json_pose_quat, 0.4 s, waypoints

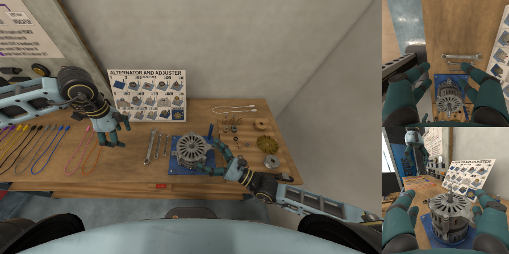R 338 -70 166, 56 83 -1, 83 -56 0, 110, tips 19 -63 131, 19 63 131, -19 63 131, -19 -63 132. L 379 259 237, 1 0 -100, 100 0 1, 55, tips 19 35 132, 19 -36 131, -19 -35 131, -19 35 131. Base. Head 0 54. Camera 125 0 651, 58 0 -81, 0 -100 0
{"right": {"position": [0.338, -0.070, 0.166], "rotation": [0.329, -0.630, -0.330, -0.621], "gripper": 0.110, "thumb": [0.019, -0.063, 0.131], "index": [0.019, 0.063, 0.131], "middle": [-0.019, 0.063, 0.131], "ring": [-0.019, -0.063, 0.132]}, "left": {"position": [0.379, 0.259, 0.237], "rotation": [0.002, 0.708, 0.706, 0.002], "gripper": 0.055, "thumb": [0.019, 0.035, 0.132], "index": [0.019, -0.036, 0.131], "middle": [-0.019, -0.035, 0.131], "ring": [-0.019, 0.035, 0.131]}, "base": [0.000, 0.000, 0.000], "head": [0.001, 0.950]}

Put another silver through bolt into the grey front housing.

{"right": {"position": [0.361, -0.060, 0.179], "rotation": [0.324, -0.664, -0.390, -0.549], "gripper": 0.073, "thumb": [0.019, -0.043, 0.131], "index": [0.019, 0.043, 0.131], "middle": [-0.019, 0.044, 0.131], "ring": [-0.019, -0.044, 0.132]}, "left": {"thumb": [0.019, 0.036, 0.131], "index": [0.019, -0.035, 0.131], "ring": [-0.019, 0.034, 0.131]}, "head": [0.000, 0.950]}
